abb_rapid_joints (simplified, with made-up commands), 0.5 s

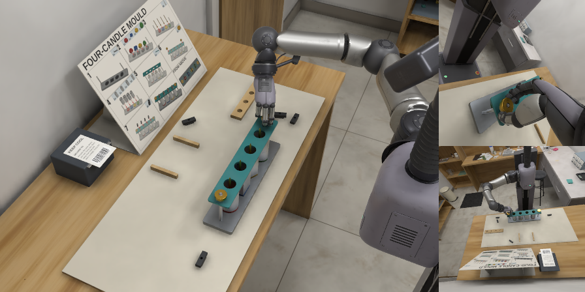R joints 93 65 93 90 -52 -94 -85, 440 -222 124, 0 0 -100, -39 92 0, 26, tips 12 20 105, 20 58 105, 6 58 106, -8 34 56. Torso joints 690. Base. Camera 123 739 1063, 30 -63 -72, -90 -43 0
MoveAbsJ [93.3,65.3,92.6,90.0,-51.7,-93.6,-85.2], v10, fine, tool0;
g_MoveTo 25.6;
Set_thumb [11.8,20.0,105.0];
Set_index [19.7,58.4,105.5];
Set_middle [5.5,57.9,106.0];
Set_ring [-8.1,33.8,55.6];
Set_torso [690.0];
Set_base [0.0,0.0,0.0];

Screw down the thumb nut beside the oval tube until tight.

MoveAbsJ [99.6,84.8,87.3,118.2,-77.0,-59.9,-15.2], v300, fine, tool0;
g_MoveTo 8.2;
Set_thumb [15.4,40.5,98.5];
Set_index [18.8,50.3,103.2];
Set_middle [4.5,48.3,102.0];
Set_ring [-8.1,33.8,52.2];
Set_base [0.1,0.0,0.0];
